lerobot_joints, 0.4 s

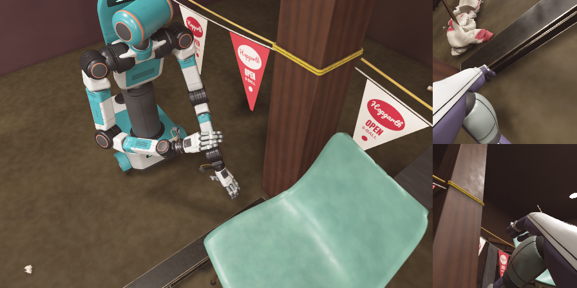R joints 30 11 -30 106 125 -18 -75, 579 100 573, 33 92 -20, 56 -3 83, 93, tips 15 -10 122, 21 103 119, 4 105 123, -13 105 119, -28 102 98. L joints 27 11 -23 67 -7 -43 41, 503 168 92, -20 -4 -98, -96 -20 21, 93, tips 15 37 105, 21 -130 99, 4 -132 103, -12 -133 100, -32 -124 76. Torso joints 23. Camera 1444 -438 1583, -59 37 -72, 55 83 -3
{"right_j1.pos": 29.8, "right_j2.pos": 10.7, "right_j3.pos": -29.9, "right_j4.pos": 105.9, "right_j5.pos": 125.5, "right_j6.pos": -18.2, "right_j7.pos": -75.0, "right_grip.pos": 100, "right_thumb_x.pos": 14.9, "right_thumb_y.pos": -10.0, "right_thumb_z.pos": 122.0, "right_index_x.pos": 20.9, "right_index_y.pos": 103.0, "right_index_z.pos": 119.2, "right_middle_x.pos": 3.9, "right_middle_y.pos": 105.0, "right_middle_z.pos": 123.0, "right_ring_x.pos": -12.6, "right_ring_y.pos": 105.2, "right_ring_z.pos": 119.1, "right_little_x.pos": -28.1, "right_little_y.pos": 101.5, "right_little_z.pos": 98.4, "left_j1.pos": 26.8, "left_j2.pos": 11.0, "left_j3.pos": -23.4, "left_j4.pos": 66.7, "left_j5.pos": -7.0, "left_j6.pos": -42.5, "left_j7.pos": 41.5, "left_grip.pos": 100, "left_thumb_x.pos": 14.8, "left_thumb_y.pos": 37.0, "left_thumb_z.pos": 104.9, "left_index_x.pos": 21.1, "left_index_y.pos": -130.2, "left_index_z.pos": 99.2, "left_middle_x.pos": 4.3, "left_middle_y.pos": -132.0, "left_middle_z.pos": 103.0, "left_ring_x.pos": -12.4, "left_ring_y.pos": -132.6, "left_ring_z.pos": 99.7, "left_little_x.pos": -32.0, "left_little_y.pos": -124.1, "left_little_z.pos": 76.3, "t1.pos": 22.6}

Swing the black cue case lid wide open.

{"right_j1.pos": 29.8, "right_j2.pos": 10.6, "right_j3.pos": -29.9, "right_j4.pos": 105.9, "right_j5.pos": 125.5, "right_j6.pos": -18.2, "right_j7.pos": -75.1, "right_grip.pos": 100, "right_thumb_x.pos": 14.9, "right_thumb_y.pos": -9.8, "right_thumb_z.pos": 122.0, "right_index_x.pos": 20.8, "right_index_y.pos": 103.2, "right_index_z.pos": 119.1, "right_middle_x.pos": 4.0, "right_middle_y.pos": 105.2, "right_middle_z.pos": 123.0, "right_ring_x.pos": -12.5, "right_ring_y.pos": 104.9, "right_ring_z.pos": 119.4, "right_little_x.pos": -28.1, "right_little_y.pos": 101.9, "right_little_z.pos": 97.9, "left_j1.pos": 37.3, "left_j2.pos": 13.9, "left_j3.pos": -28.0, "left_j4.pos": 55.8, "left_j5.pos": 6.0, "left_j6.pos": -38.0, "left_j7.pos": 30.4, "left_grip.pos": 100, "left_thumb_x.pos": 15.0, "left_thumb_y.pos": 37.3, "left_thumb_z.pos": 104.4, "left_index_x.pos": 21.0, "left_index_y.pos": -130.3, "left_index_z.pos": 99.1, "left_middle_x.pos": 4.5, "left_middle_y.pos": -131.2, "left_middle_z.pos": 103.5, "left_ring_x.pos": -12.4, "left_ring_y.pos": -132.6, "left_ring_z.pos": 99.8, "left_little_x.pos": -31.9, "left_little_y.pos": -123.5, "left_little_z.pos": 76.9, "t1.pos": 22.7}
